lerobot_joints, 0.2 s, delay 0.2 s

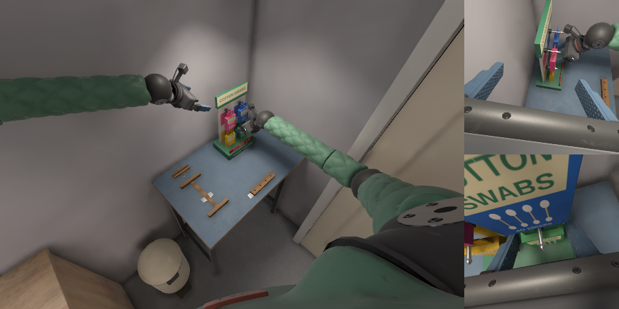R joints 26 40 -32 79 50 -41 -5, 917 -422 897, 66 23 -71, 33 -94 0, 69. L joints 90 23 -106 100 50 -29 28, 828 -178 1208, 44 -65 -62, -89 -37 -25, 110. Torso joints 938. Base. Head -23 49. Camera 139 -34 1693, 60 -25 -76, -39 -92 0
{"right_j1.pos": 25.9, "right_j2.pos": 40.4, "right_j3.pos": -32.3, "right_j4.pos": 78.8, "right_j5.pos": 49.8, "right_j6.pos": -40.6, "right_j7.pos": -5.0, "right_grip.pos": 63, "left_j1.pos": 90.4, "left_j2.pos": 23.0, "left_j3.pos": -106.0, "left_j4.pos": 100.2, "left_j5.pos": 50.2, "left_j6.pos": -29.3, "left_j7.pos": 28.2, "left_grip.pos": 100, "t1.pos": 937.7, "forward.pos": 0.0, "left.pos": 0.0, "turn_left.pos": 0.0, "pan.pos": -22.7, "tilt.pos": 49.2}

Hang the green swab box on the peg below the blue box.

{"right_j1.pos": 22.7, "right_j2.pos": 44.1, "right_j3.pos": -30.5, "right_j4.pos": 85.3, "right_j5.pos": 49.5, "right_j6.pos": -42.2, "right_j7.pos": -1.9, "right_grip.pos": 63, "left_j1.pos": 90.4, "left_j2.pos": 23.0, "left_j3.pos": -106.0, "left_j4.pos": 100.2, "left_j5.pos": 50.2, "left_j6.pos": -29.3, "left_j7.pos": 28.2, "left_grip.pos": 100, "t1.pos": 937.7, "forward.pos": 0.0, "left.pos": 0.0, "turn_left.pos": 0.0, "pan.pos": -22.7, "tilt.pos": 49.1}
